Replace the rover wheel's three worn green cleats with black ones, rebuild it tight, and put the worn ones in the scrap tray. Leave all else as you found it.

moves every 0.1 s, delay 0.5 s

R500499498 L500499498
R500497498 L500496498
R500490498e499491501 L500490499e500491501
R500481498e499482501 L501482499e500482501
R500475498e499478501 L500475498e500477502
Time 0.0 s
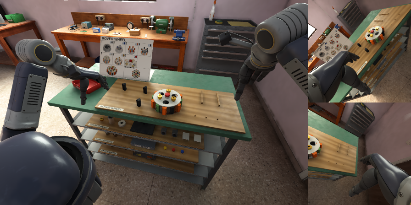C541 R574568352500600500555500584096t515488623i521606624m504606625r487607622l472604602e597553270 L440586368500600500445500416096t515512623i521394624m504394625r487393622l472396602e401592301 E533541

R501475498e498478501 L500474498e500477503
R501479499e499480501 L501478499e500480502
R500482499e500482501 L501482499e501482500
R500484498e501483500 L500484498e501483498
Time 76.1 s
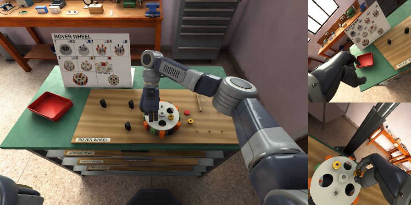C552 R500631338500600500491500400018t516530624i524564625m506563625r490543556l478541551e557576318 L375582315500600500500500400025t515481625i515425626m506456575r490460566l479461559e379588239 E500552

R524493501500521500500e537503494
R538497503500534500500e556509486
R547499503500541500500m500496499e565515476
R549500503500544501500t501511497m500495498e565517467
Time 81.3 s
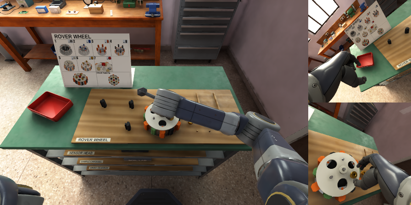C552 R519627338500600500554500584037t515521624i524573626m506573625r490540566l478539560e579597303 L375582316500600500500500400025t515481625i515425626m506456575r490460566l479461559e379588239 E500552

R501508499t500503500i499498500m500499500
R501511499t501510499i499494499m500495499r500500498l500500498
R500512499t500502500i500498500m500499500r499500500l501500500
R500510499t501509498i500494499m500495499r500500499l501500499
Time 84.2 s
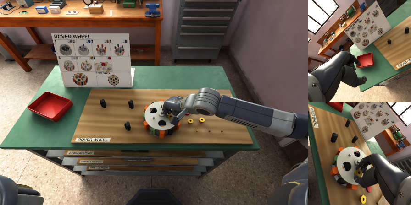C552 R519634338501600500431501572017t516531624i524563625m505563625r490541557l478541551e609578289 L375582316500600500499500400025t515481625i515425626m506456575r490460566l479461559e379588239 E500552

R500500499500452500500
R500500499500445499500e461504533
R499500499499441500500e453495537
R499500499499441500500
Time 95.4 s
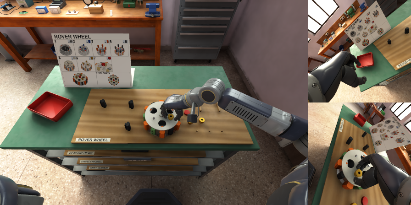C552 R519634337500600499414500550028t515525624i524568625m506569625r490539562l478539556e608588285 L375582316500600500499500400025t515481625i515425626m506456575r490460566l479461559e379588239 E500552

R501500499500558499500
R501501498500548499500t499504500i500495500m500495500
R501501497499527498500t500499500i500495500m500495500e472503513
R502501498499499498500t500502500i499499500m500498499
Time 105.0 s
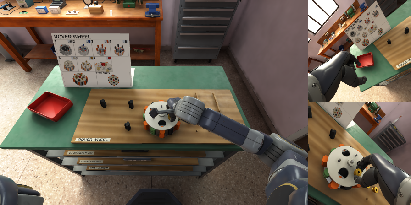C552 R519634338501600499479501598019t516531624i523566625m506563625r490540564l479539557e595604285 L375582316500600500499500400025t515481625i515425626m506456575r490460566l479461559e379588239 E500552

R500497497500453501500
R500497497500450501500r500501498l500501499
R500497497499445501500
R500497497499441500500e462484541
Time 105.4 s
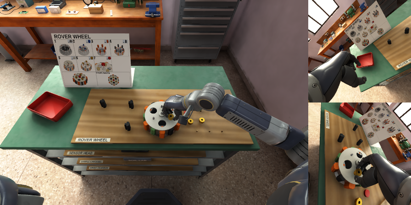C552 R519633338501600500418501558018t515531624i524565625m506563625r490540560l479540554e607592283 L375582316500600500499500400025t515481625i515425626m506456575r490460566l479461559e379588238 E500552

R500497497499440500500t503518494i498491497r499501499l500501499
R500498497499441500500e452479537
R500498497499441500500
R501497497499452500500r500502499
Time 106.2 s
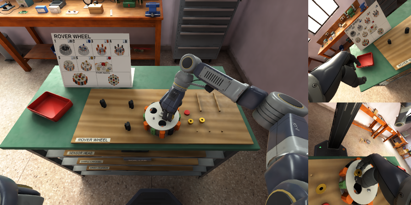C552 R519633338500600501445500416018t514531624i523564625m506563625r490541556l478541551e585580309 L375582315500600500500500400025t515481625i515425626m506456575r490460566l479461559e379588238 E500552

hold
hold
R501498497t501518494i499492498m500493497e499496501
R501496497e500492502
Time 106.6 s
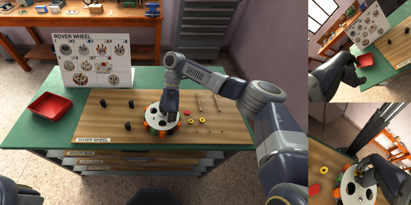C552 R519633338500600500486500401018t515530624i523564625m506562624r490543556l478541551e575577314 L375582315500600500500500400025t515481625i515425626m506456575r490460566l479461559e379588238 E500552

R501495497t501517495i499494498m500494498e500491502
R501494498t501516495e499492502
R501494498e499492502
R501497498t501512496i500494498m500495497e499497501
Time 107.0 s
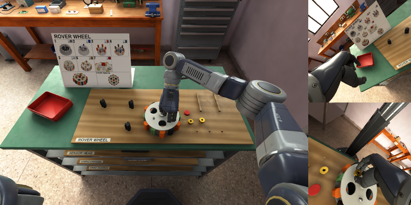C552 R519633338500600500486500401018t515530624i523564625m506562624r490543556l478541551e575577314 L375582315500600500499500400025t515481625i515425626m506456575r490460566l479461559e379588238 E500552

Rt500509498i500496499m500496498
hold
hold
R502494499500501500500
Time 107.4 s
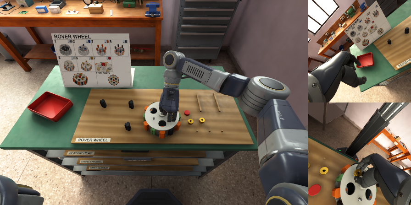C552 R519631337500600500486500401018t515530624i523565625m506563625r490543556l478541551e575573315 L375582315500600500499500400025t515481625i515425626m506456575r490460566l479461559e379588238 E500552

R506490499500505500500
R518492501500517500500
R531496502500530501500e542504481
R541499503500539501500t501510497e552507471
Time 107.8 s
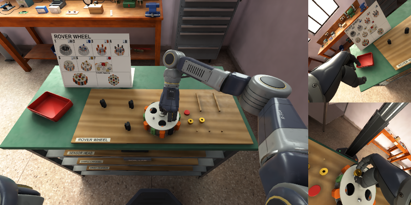C552 R519631338501600500486500401019t515530624i524565625m506563625r490543556l478541551e575572315 L375582316500600500499500400025t515481625i515425626m506456575r490460566l479461559e379588239 E500552

R546499503500543500500e553507464
R546499503500544500500e550509457
R545500503500544500500t500511496i499494498m500495498e544509454
R545500504500544500500t501513496m500494498e538508451
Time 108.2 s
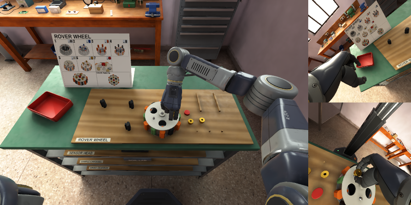C552 R523628338501600500474500403019t515530624i524565625m506563625r490543556l478541551e580572313 L375582315500600500499500400025t515481625i515425626m506456575r490460566l479461559e380588239 E500552

R546499504500544500500t501514496i499493498e532507450
R546499504500544500500e527505449
R544501504500543500500m499493497e521504452
R536509503500535500500e513506461
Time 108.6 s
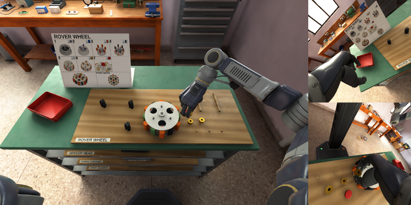C552 R541628340500600499422500438019t515530624i524565625m506563625r490543556l478541551e603575297 L375582315500600500499500400025t515481625i515425626m506456575r490460566l479461559e379588239 E500552

R526518501500526500500
R515529501500515500500
R506536500501506499500
R502534499501502499500e495514497
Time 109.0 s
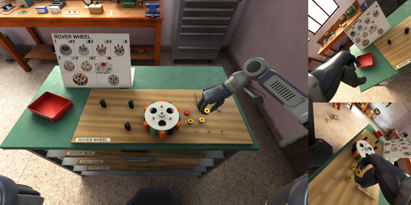C552 R561628342500600499400500501018t515531624i524565625m507564625r490543556l478541551e618578275 L375582316500600500499500400025t515481625i515425626m506456575r490460566l479461559e379588239 E500552

R500527499
R500518499
R500511499t500510497i499495498m500495498
R500506499t500503499i500498499m500498499
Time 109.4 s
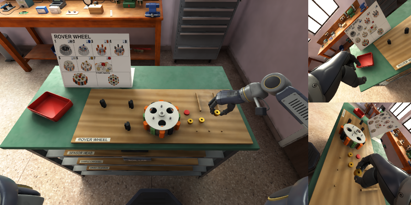C552 R573636343499600499409499541018t515531624i524565625m506563624r490543556l478541551e620583262 L375582316500600500499500400025t515481625i515425626m506456575r490460566l479461559e379588239 E500552

Rt500499500i500501500m500501500
R500500499t500498500i500502500m500502500
Rt500497500i500504500m500503500
Rt500496500i500504500m500504500
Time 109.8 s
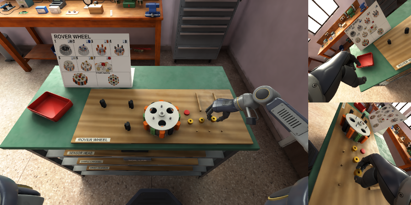C552 R574648343500600500410500543018t515531624i524565625m506563624r490543556l478541551e618589261 L375582316500600500499500400025t515481625i515425626m506456575r490460566l479461559e379588239 E500552

Rt500494500i500504500m500506500r500498504l500500503
Ri500502501r500499504l500499503
R501498499i500502501r500498507l501498506
R501493499t500498501m501502501
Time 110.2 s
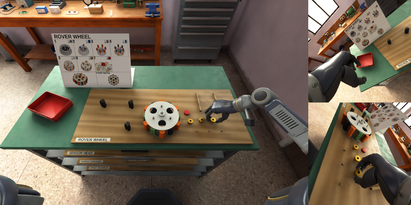C552 R574650343500600500410500543022t515529624i524567625m506565625r490543556l478541551e618590261 L375582316500600500500500400025t515481625i515425626m506456575r490460566l479461559e379588239 E500552

R500485499r500500504l500500503
R500473499r500500502l500500502
R500463499r500500502l500500502e507482503
R497461499e508478504
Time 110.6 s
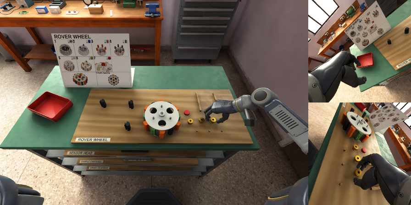C552 R574650343500600500410500543032t515523624i524571625m506571625r490542559l478541553e618590261 L375582316500600500499500400025t515481625i515425626m506456575r490460566l479461559e379588239 E500552

R492464499500498500500t500499500i500501500m500501500e505481507
R479474499500496500500r500500501e501488512
R465484499499493500500e497493519
R452492500500491500500e492496528
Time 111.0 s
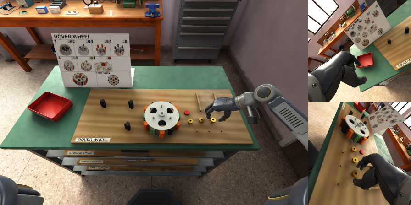C552 R574643343500600500410500543036t515521625i524572626m507572626r490541564l478540558e619587261 L375582316500600500499500400025t515481625i515425626m506456575r490460566l479461559e379588239 E500552

R443497500500489501500e488498533
R440500499500488501500e484499537
R440500499500488500500
R441499499500489500500
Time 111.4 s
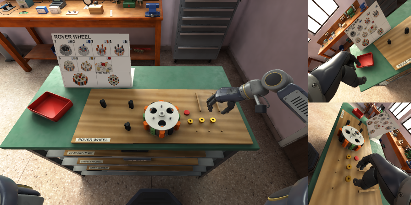C552 R569629343500600500408500540037t515521625i524573626m507573626r490541565l478539559e621579264 L375582316500600500500500400025t515481625i515425626m506456575r490460566l479461559e379588239 E500552

R442499499500489501500e472499539
R446500499501489501500e471497536
R453500499501491500500
R467499498500494500500
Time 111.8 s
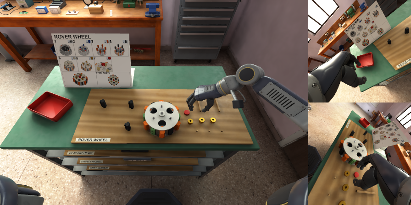C552 R545627344500600500403500525038t515520625i524573626m507573626r490541566l478539559e617578278 L375582316500600500500500400025t515481625i515425626m506456575r490460566l479461559e379588239 E500552

R481499499500496501500
R493499499
R498499499
hold
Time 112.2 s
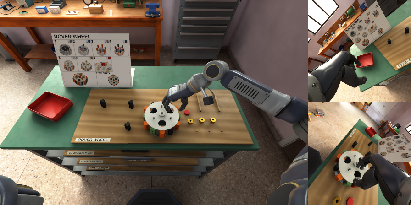C552 R520627344500600499400500508038t515520625i524573626m507573626r490541566l478539559e605577295 L375582316500600500500500400025t515481625i515425626m506456575r490460566l479461559e379588239 E500552

hold
hold
R501505499
R501511499
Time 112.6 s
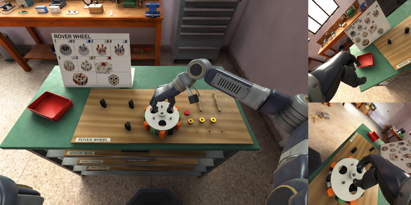C552 R509626343500600499400500501038t515520625i524573626m507573626r490541566l478539559e598577301 L375582316500600500500500400025t515481625i515425626m506456575r490460566l479461559e379588239 E500552

R501515499
R500516499e498506499
R500514499
R501510499t500506500i500495500m500495500
